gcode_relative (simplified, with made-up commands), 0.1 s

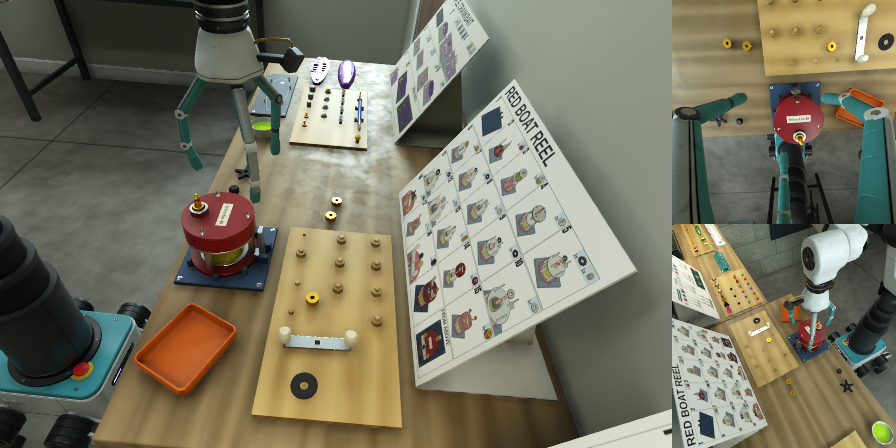R 504 27 167, 1 1 -100, -53 -84 -1, 125, tips 0 -69 200, 60 35 199, -60 35 200. Base. Camera 662 -470 530, -2 73 -68, 99 8 6

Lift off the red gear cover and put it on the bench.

G91 G1 X-6.1 Y-5.6 Z-3.9 A0.0 B0.2 C0.5 S126.0
